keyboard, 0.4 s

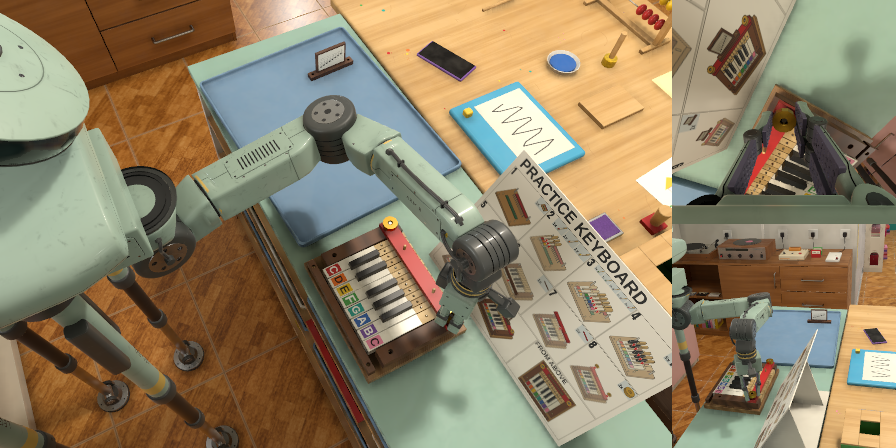R 210 928 362, 0 100 0, -55 0 -83, 28. Base. Camera 1012, 0 86 51, 100 0 0

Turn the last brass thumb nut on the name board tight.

> q30 z15
